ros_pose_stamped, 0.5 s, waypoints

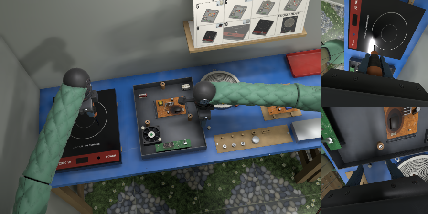R 697 38 79, 0 -1 -100, 99 -12 0, 66. L 771 469 246, 0 0 -100, 99 -12 0, 29. Base. Camera 105 317 1415, 46 -8 -89, -26 -96 -5
right_pose: {position: {x: 0.6966, y: 0.0379, z: 0.0791}, orientation: {x: 0.748, y: 0.663, z: -0.002, w: 0.002}}
right_gripper: {position: 0.0659}
left_pose: {position: {x: 0.7714, y: 0.4687, z: 0.2463}, orientation: {x: -0.750, y: -0.662, z: 0.001, w: 0.001}}
left_gripper: {position: 0.0288}
base: {forward: 0.0000, left: 0.0000, turn_left: 0.000}

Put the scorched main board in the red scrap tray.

right_pose: {position: {x: 0.8104, y: 0.1428, z: 0.0721}, orientation: {x: 0.748, y: 0.663, z: -0.003, w: 0.002}}
right_gripper: {position: 0.1059}
left_pose: {position: {x: 0.7718, y: 0.4691, z: 0.2464}, orientation: {x: -0.750, y: -0.662, z: 0.001, w: 0.001}}
left_gripper: {position: 0.0000}
base: {forward: -0.0001, left: -0.0001, turn_left: -0.001}
